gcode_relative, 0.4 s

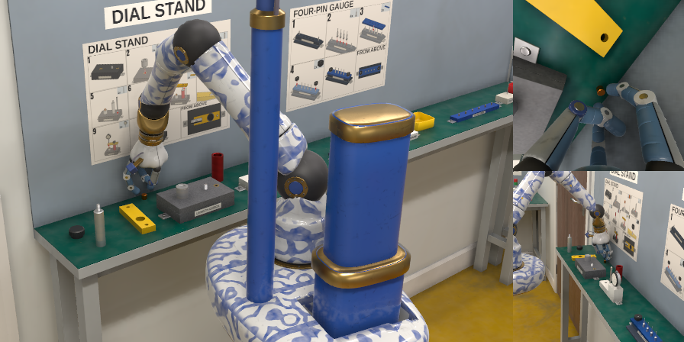R 528 178 30, 20 5 -98, 95 22 20, 32, tips 0 27 101, 20 11 147, -19 11 146. Base. Camera -1149 717 895, 81 -41 -42, -44 -90 2

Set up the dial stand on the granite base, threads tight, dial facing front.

G91 G1 X0.6 Y0.4 Z-12.8
M100 (thumb) 0.0 0.0 -1.6
